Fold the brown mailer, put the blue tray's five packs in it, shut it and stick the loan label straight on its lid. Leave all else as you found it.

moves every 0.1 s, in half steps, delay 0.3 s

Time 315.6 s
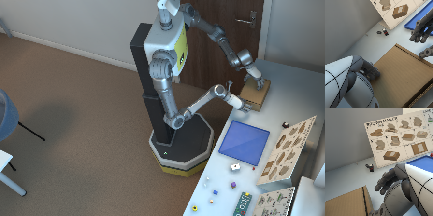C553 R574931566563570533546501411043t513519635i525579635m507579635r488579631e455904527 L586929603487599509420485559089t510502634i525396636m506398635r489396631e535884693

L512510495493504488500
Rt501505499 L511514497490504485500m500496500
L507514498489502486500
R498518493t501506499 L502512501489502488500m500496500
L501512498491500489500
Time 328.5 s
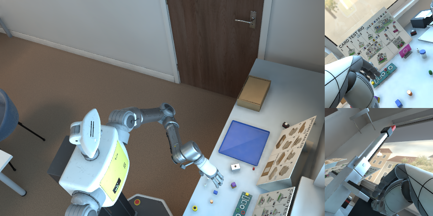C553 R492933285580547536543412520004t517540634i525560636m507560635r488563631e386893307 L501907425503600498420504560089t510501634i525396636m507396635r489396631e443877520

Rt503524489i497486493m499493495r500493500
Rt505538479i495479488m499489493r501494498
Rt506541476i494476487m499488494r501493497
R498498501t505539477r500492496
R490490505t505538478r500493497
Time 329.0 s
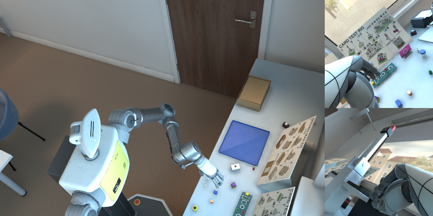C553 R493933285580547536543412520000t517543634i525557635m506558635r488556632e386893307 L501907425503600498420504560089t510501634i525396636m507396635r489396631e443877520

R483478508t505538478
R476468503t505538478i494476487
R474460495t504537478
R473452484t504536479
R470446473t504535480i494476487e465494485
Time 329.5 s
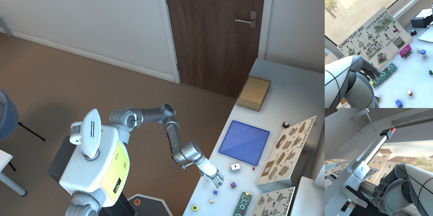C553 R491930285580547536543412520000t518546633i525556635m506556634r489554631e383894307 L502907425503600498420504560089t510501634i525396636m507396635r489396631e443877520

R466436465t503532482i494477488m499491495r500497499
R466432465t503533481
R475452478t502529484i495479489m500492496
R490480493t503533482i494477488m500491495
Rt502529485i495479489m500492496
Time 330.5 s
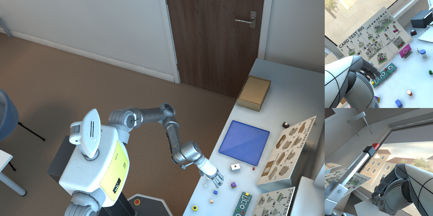C553 R482913277580547536543412519000t518547632i526556635m506556634r489551631e367892301 L501907425503600498420504560089t510501634i525396636m507396635r489396631e443877520

R438442519520504497500t501526487i494480490m500492496r500497499
R428466533520504497500t502530484i494477488m500491495
R421484542520504497500t502533480i494475486m500490494r500497498e424514553
R418494545521504498500t502533481r500496498e424514561
R418494545521504498500t502533481i494475486r500497499e425510564
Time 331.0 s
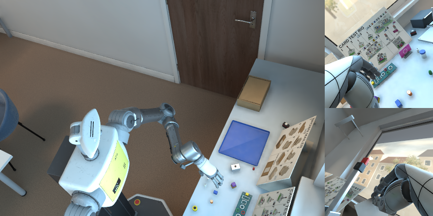C553 R472899279582542540543410506000t518547632i526556635m506556634r489551630e355892303 L501907425503600498420504560089t510501634i525396636m507396635r489396631e443877520

R418494547520504497500t502532482r500499500e427504564
R418496547520502497500t502532482e429498565
R418496545519502499500t502532482e431494565
R423496542519502499500t501532482
R450496527513502498500t501532482
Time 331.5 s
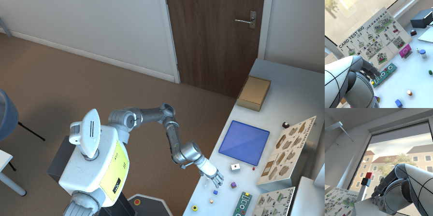C553 R449897291584533543542410487000t518548632i525556635m507556634r488549630e331894321 L501907425503600498420504560089t510501634i525396636m507396635r489396631e444877520

R480498511t501532482
Rt501532482
Rt500526487i495478489m499492496r501500500
Rt498521491i496481491m499493497
Rt498521491
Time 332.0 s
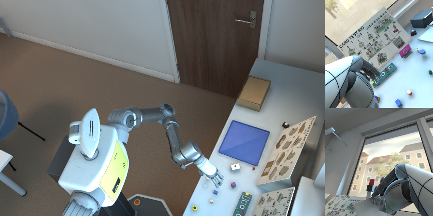C553 R438896297585529544541412478000t518548632i525556635m507556634r488549630e322893330 L501907426503600498420504560089t510501634i525396636m507396635r489396631e444877520

R496498501t498521490i496480490
Rt498521490m499495497r500498499
Rt498521490i497481491
R498498499t498521490m500494497
Rt498521490
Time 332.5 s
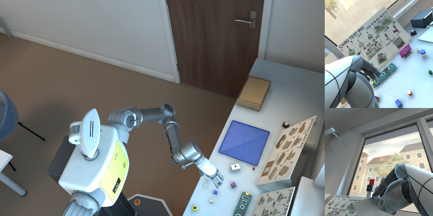C553 R438897297585529545541412478000t518547633i525556635m507555634r489550630e322893330 L501907425503600498420504560089t510501634i525396636m507396635r489396631e444877520

Rt498521490
Rt497521490
Rt497521490 B501504501
Rt497521490 B502510501
R499498504t497521490 B502516502
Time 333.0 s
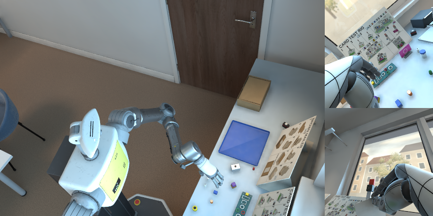C553 R438896296585529545541412478000t518547633i526555635m507556635r489549630e322893330 L501907425503600498420504560089t510501634i525396636m507396635r489396631e444877520

Rt497521490 B503521503
Rt497521490 B504526504
Rt497521490 B505531504
Rt497521490 B505537505
Rt497521490 B506541505
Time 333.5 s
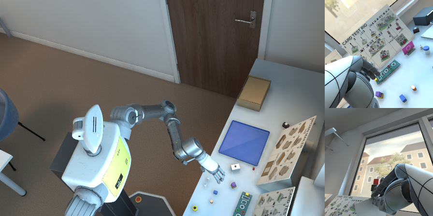C553 R442897304584529545542412478000t518547633i526555635m507556635r489549630e325893335 L504907433503600498420504560089t510501634i525396636m507396635r489396631e445877526

Rt497520490 B507546506
Rt497520490 B508550507
Rt496520490r500498499 B508554508
Rt496521491 B509558508
Rt496521491 B509562508
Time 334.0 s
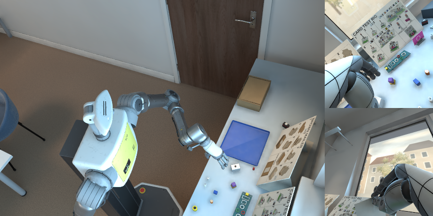C553 R453897324584529547542412479000t518547632i526555635m507556634r489549630e334893352 L512907454504600498419504558089t510501634i525396636m507396635r489396631e451877545

Rt496521491 B510565508
Rt496521491 B510568509
Rt496521490 B510571510
Rt496521490 B510573510
Rt496521490 B511575510
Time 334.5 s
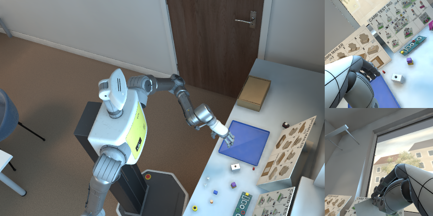C553 R468897355582529549542412480000t518546633i526555635m507555634r489548630e348893379 L524907487504600498417504556089t510501634i525396636m507396635r489396631e460877576

Rt496521491 B512576510
Rt496520491 B512577510
Rt496520491 B512578510
Rt496521491 B511579511
Rt496520491 B511578511
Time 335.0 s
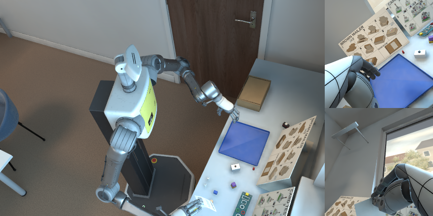C553 R488897399580529552543412482000t518546633i526555635m507555634r489548630e368893420 L538907533504600498415504552089t510501634i525396636m507396635r489396631e472877622

Rt495520491 B511577510
Rt495520491 B511576510
Rt495520491 B511576510
Rt495520491 B511574510
Rt495520491 B511572510
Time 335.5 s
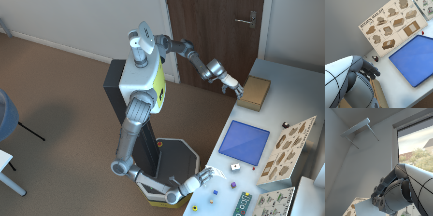C553 R504896441578529555544412484000t518546633i526555635m507555634r489548630e384893458 L550907577504600498413504549089t510501634i525396636m507396635r489396631e480877663

Rt495520491 B510570510
Rt495520491r500498499 B510567509
Rt495520491 B509563508
Rt495520491 B509560508
Rt495520491 B508556508
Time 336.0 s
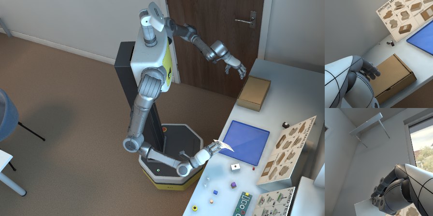C553 R517897476576529558544412485000t518546633i526555635m507555634r489548630e396893486 L558907613504600498411504546089t510501634i525396636m507396635r489396631e485877694

Rt495520491 B508552507
Rt495520491 B508548506
Rt494520491 B507544506
Rt494520491 B506539506
Rt494520491 B505534505
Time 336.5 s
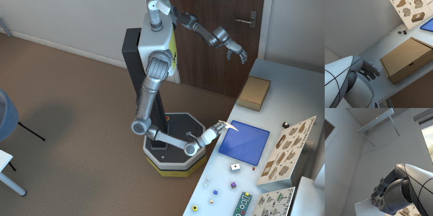C553 R527896507575529560545412487000t518546633i526555635m507555634r489548629e406893515 L565907646504600498410504544089t510501634i525396636m507396635r489396631e490877725

Rt494520491 B504529504
Rt494520491 B504524503
Rt494520491 B503519502
Rt494520491 B502513501
Rt494519491 B501508501
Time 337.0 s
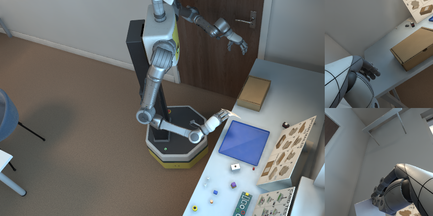C553 R533896527574529561545412487000t518546633i526555635m507555634r489548629e412893533 L568907666504600498409504542089t510501634i525396636m507396635r489396631e492877745

R497500497500500500500t494519491
Rt494519491
Rt494520491
Rt494520491
Rt494520491
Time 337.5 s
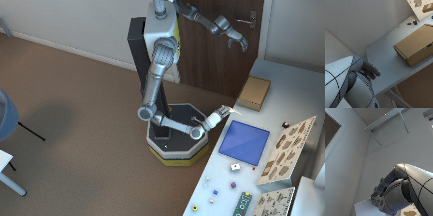C553 R535896532573529561545412488000t518546632i525554635m507555634r489548629e414893540 L569907671504600499409504542089t510501634i525396636m507396635r489396631e493877752

Rt494520491r500498499
Rt494520491
Rt494520491
Rt494520491
Rt494520491
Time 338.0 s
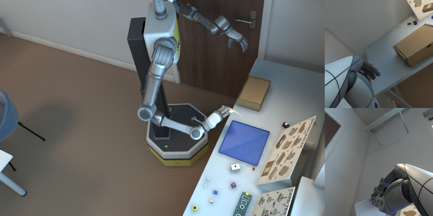C553 R535897532573529561545412488000t518546632i525554635m507555634r489548629e414893539 L569907671504600499409504542089t510501634i525396636m507396635r489396631e493877751

Rt494520491
Rt494520491e490486476
Rt494520491e482468447
Rt494520491e478456431
Rt494520491e481452428
R498498501t494520491e488452428
Rt494520491e494450429
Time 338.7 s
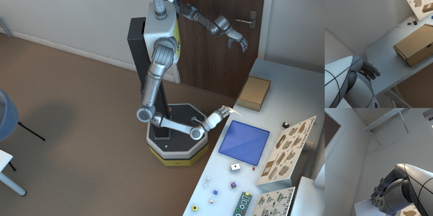C553 R535897532573529562545412488000t518546632i525554635m507555634r489547629e411887531 L569907671504600499409504542089t510501634i525396636m507396635r489396631e493877751

Rt494520491e499448431
Rt494520491e507448433
Rt494520491e511446432
Rt494520491e518444432
Rt494520491e525442434
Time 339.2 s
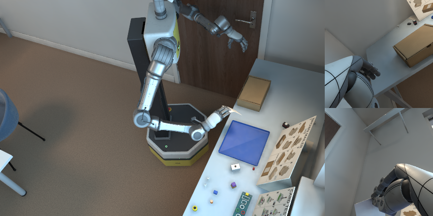C553 R535897532573529562545412487000t518546632i525554635m507555634r489547629e409877516 L569907671504600499409504542089t510501634i525396636m507396635r489396631e493877751

R499498502t494520491e534440435
Rt494520491e542438435
R499498504t494520491e548436437
Rt494520491m499494496e555436441
Rt494520491e561440447
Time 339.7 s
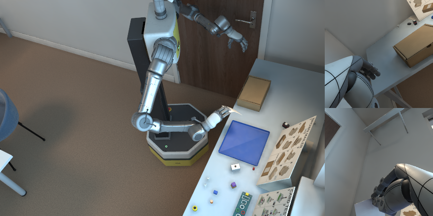C553 R535897532574529561545412487000t518546632i525554635m507555634r489547629e414862499 L569907671504600499409504542089t510501634i525396636m507396635r489396631e493877751

Rt494520491e568440451
Rt494520491e573442457
Rt494524489i495481490r500499499e575448464
R505500510502502501500t496529485i494478487m499492495r500498498e559470478 L502500492499502502500t500498500i500501500m500503500r500503500
R525504534508512500500t496532483i494476486m499491495 L516504465501504504500t501495500i500505500m500506500r500507500
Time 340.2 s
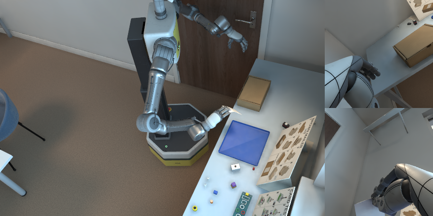C553 R535897532574529561545412487000t518546632i525554635m507555634r489547629e432844483 L569907671504600499409504542089t510501634i525396636m507396635r489396631e493877751

R545508561513522500500t495527486i495478488m499492496 L531508438500508508500t501492500i500508500m500509500r500509500
R556510573515528500500t494522490i496481490m500494497r500501500 L537510423500510508500t502490500i500510500m500510500r500510500
R560510574515530500500t495526487i495479488m500492496 L538510421499510510500t502489500i500510500m500511500r500510500
R557510575517530499500t496530484i495476486m500491495r500499500 L537510423499510510500t502489500i500510500m500511500r500511500
R555508575517528499500t496531484r500502501e517604570 L536508425502510509500t502490500i500511500m500511500r500511500
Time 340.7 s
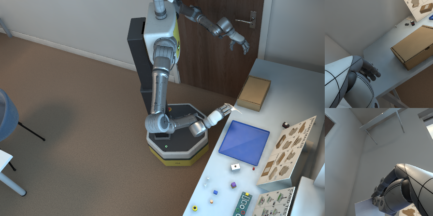C553 R542898539580525554543413477000t518547632i525554635m506555634r489546627e439852485 L574909662499600499411500546075t511495634i525403636m507404635r489404631e503879743

R555508575515528500500t496530484r500501501e526602576 L535510425502510509500t502490500i500511500m500510500r500511500
R557510575515530500500t496530484m498492495e531602588 L537510423500510508500t501491500i500511500m500510500r500505500
R555514575515530500500t496530484e533600601 L537510423498512508500t501493500i500505500m500505500r500505500
R553516576517530499500t496530484m499491495e539592609 L537508423500510508500t500498500i500504500m500503500
R550518577517528499500t496530484 L537508423500510508500m500501500r500503500
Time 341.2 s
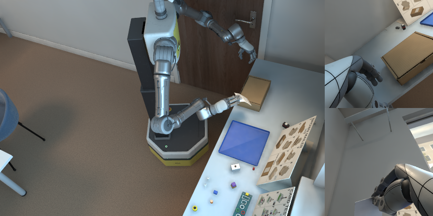C553 R558901557592518535533417454000t518547632i524555635m507555634r489548628e443879504 L583912642490599501416491553041t514478634i525421636m506421635r489422631e521879725

R550522579516528501500t496529484 L537510423500510508500t500494499i500506499m500503500
R548524579515530500500t496529484m499492495 L537510423500510508500t500499500i500501500m500501500
R546528578515530500500t496529484 L537508423500510508500i500499500m500499500r500499500
R544528577516528501500t495529484e561536633 L537508423498510508500t500501500m500499500r500500501
R540528570515524500500t495529485e569520608 L532508432498508506500
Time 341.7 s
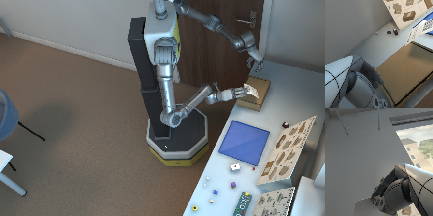C553 R572906576598513512518425436000t518548632i525555635m507555634r489547629e454900535 L593915622481598503423484561028t515472634i525428635m506427635r489426631e534874705

R523526542508516500500t495529485e550506565 L518504459499504504500r500501500
R506524514t495529485e524502524
R496512501t495529485 Lt500500501
Rt495528485
Rt495528485
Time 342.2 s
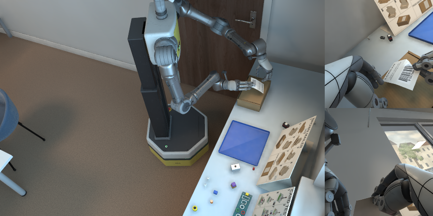C553 R582913591599512494504433426000t518548632i525555635m507555633r489547629e466905556 L601917606475597504428478566030t515472634i525426636m506426635r489426632e540868690

Rt495528485
Rt495528485
Rt495528485
R500498500t495528485
Rt495528485
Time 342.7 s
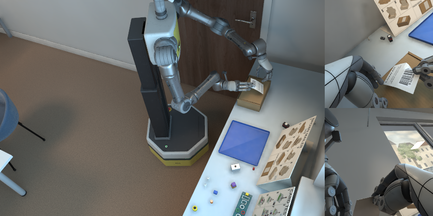C553 R581915591599512494504433426000t518548632i525555635m507555633r489547629e466905557 L601917606475597503428479566030t515472635i525426636m506426635r489426631e540869691

Rt495528485
Rt495528485
Rt495528485i494475485
Rt495528485
R497500503498508501500t495528485
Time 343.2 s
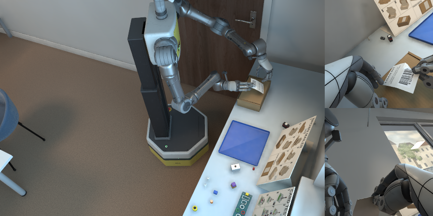C553 R582915591599512494504433426000t518548632i525555635m507554633r489547629e467905557 L601917606475597503428479566030t515472635i525426636m506426635r489426631e540869691

R498500506495520503500t495528485i494475486
R500500508491530502500t495528485
R500500508491532504500t495528485
R500500508491532504500t495528485i494474485
R500500506491530504500t495528485
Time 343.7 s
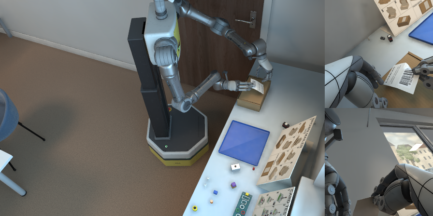C553 R582915591598513487500432427000t518548632i525555635m507554633r489547629e467905560 L601917606475597504428479566030t515472635i525426636m506426635r489426631e540869691

R496508507493522502500t495528485m499492496
R492520506t495528485
R486530506t495528485
R481532509t495528485m498493496e505498510
R478530510t495528485e510496503
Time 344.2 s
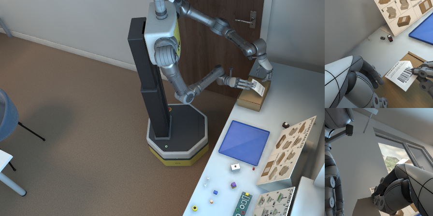C553 R582916592591513462484426435000t518548632i525555635m507554633r489547629e472905575 L601917606475597503428479566030t515472635i525426636m506426635r489426631e540869691

R478528510t495528485e518496497
R483524508t495528485m500493496e518496497
R488520505t495527485e512498503
R493512502t495527485
R496506501t495527485
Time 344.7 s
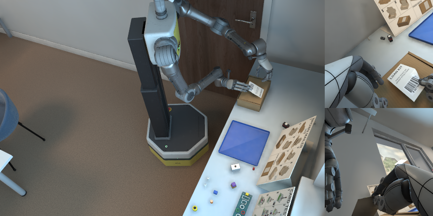C553 R577925594591513461483425435000t518549632i525555635m506554633r489547629e475904577 L601917606475597503428479566030t515472635i525426636m506426635r489426631e540868691

Rt495527485
Rt495527485
Rt495527485
R498498501500506500500t495527485i493473484
R499498504500512500500t495527485e525492520
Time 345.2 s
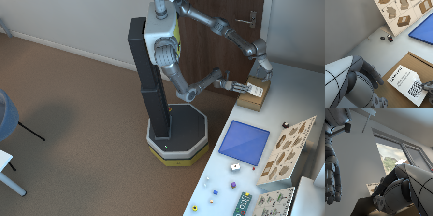C553 R576927595591513461483426435000t519549631i525555635m507554633r489547629e475904577 L601917606475597503428479566030t515472635i525426636m506426635r489426631e540868691

R501498504500516500500t495527485
R503498505500518500500t495527486i493474485e540488526
R499498502500514500500t495527486
Rt495527486
Rt495527486
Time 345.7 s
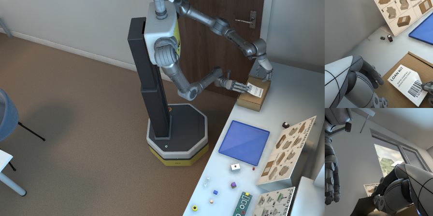C553 R576927595587513453478426437000t519549631i526555635m507554633r489547629e480902582 L601917606475597503428479566030t515472635i525426636m506426635r489426631e540868691

Rt495527485i493473484
Rt495527485
Rt495527485
Rt495527486m499494497 L493500488502500501500
R499498502500504500500t495527486e517494505 L477506450505498504500
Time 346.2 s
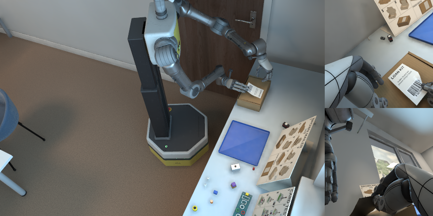C553 R576927595585513449475426438000t519549631i525555635m507554633r489547629e481902583 L601917606475597503428479566030t515472635i525426636m506426635r489426631e540869691

R499498502500506500500t495527486e525490507 L464518417508494509500
Rt495527486 L460536407509492511500
Rt495527486 L466548423510494509500
Rt495527486 L479546456505496504500
Rt495527485 L491532487
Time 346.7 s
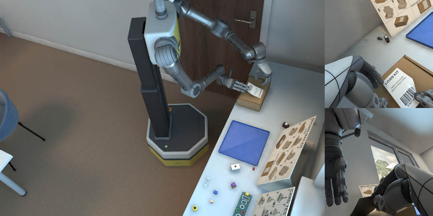C553 R576927595584513447474425439000t519549632i525555635m507554633r489547629e484901584 L596920595471595506427473563030t515472635i525426636m506426635r489426631e540868677

Rt495527485 L497520503
Rt495527485 L497512503
Rt495527485 L498508501
Rt495527485 L498508499
Rt495527485 Lr500499500
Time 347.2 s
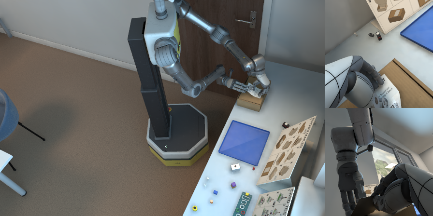C553 R576927595584514447474425439000t519549632i525555635m507554633r489547629e484901584 L592929588467594509427469560030t515472635i525426636m506426635r489426631e538868670

Rt495527486 Lt500500499m500498501
Rt495527486
Rt495527486 Lm500497501r500498501
Rt496518492i495481491m499496498 Lt500501500m500496502r500497501
R498496499t499504498i499495498m500499499 Li501498500
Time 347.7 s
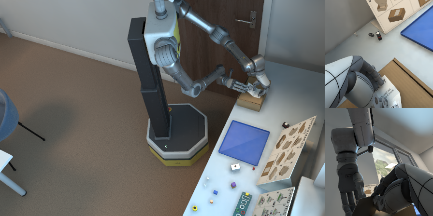C553 R576927595584514447474425439000t519549632i525555635m507554633r489547629e484901584 L593930587468594509426470561028t515472634i525427635m506428634r489427631e538869669

Rt500499500i500501500m500501500e512498493 Lm500495502
Rr500501500 Lr499496501
R498498501t500499500i499501500m500501500r500502500 Li500498501m500494503
R490498505m500501500r500502500e502500499 Lt500501501
R478496510t499497500i500503499m500504500r500504500e502502494 L497506503i500498501r500496501
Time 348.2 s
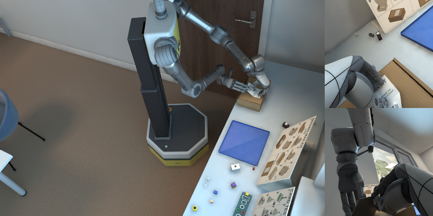C553 R576927595584514447474425439000t518548632i526557635m507555634r489547629e484901583 L593930587468594509426470561028t515472634i525427635m506428634r489427631e537869669

R466494515t499492500i500508499m500509500r500510501e497504489 Lm501493502r500496501
R456492514500498500500t499493500i500507500m500508501r500510501e478510483 Lt500499500m501492503
R446488505501486498500t499496499r500512502e444520465 Li500496501m501491503r500495501
R449486497501480498500t500498500e426522453 Lm501491503r500497501
R467490492500486500500r499505501e451512467 Lm500491503
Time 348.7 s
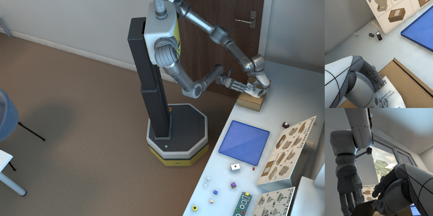C553 R573927596584514447474425439008t516536634i525561635m507560634r489553629e485901581 L593930587468595509426470561028t515473635i525428635m506430634r488427631e537869670

R488496497498494499500e484504489 Li500498500
Rt500501500r500501501
hold
Li500499500r501498501
Rt500501500
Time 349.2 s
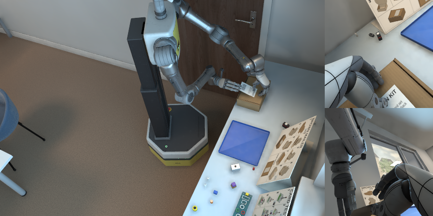C553 R564924597589514456480426436017t515532634i525565635m507565635r488565631e473904573 L593930587469595509426470561030t515472634i525426636m507427635r488425632e538869670

Rt500502501 Lm500491503
Rm500501501 L496498505r500498500
L497476512
R502500499 L502458523i500501500m500491502r500499500
R509500496e504498507 L516456546497502497500m500500499r500502500
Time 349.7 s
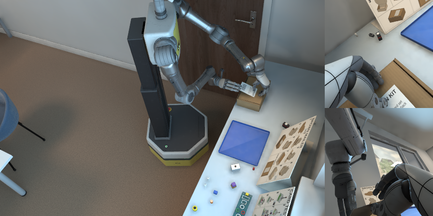C553 R564925597589513456480425437016t516533634i525565635m507565635r489566632e473904573 L593930587469595509426470561030t515472634i525426636m507427635r489426632e538869669

R516498496e504498514 L527464566493504494500m500506498
R518500495e504498514 L532472576493506494500m500507498
R521500494t500500499e507498512 L530476563495504496500m500505499
R521502492e512498508 L517486534
R519502491e517496505
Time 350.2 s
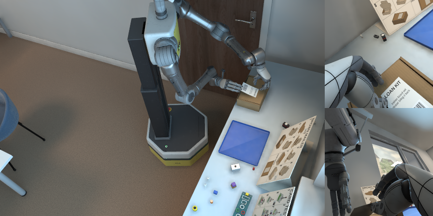C553 R566925596589513456480425437015t516534635i525565635m507566636r489566632e473904574 L596922596471595507426473562032t515472634i525426636m507421637r489425632e539869679

R519502491e520496502
R517500492 L496498499501502498500
hold
L498498501500500500500
hold
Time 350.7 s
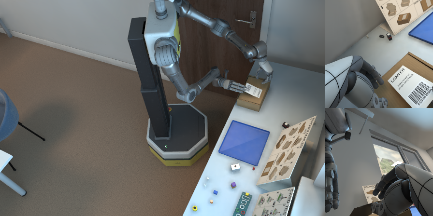C553 R573926594589513456480425437015t516534634i525565635m507566636r489566632e477904576 L600919604472596505427476564030t515472634i525426636m507426636r489426632e540868687

hold
hold
Rt500500501
hold
L498498499
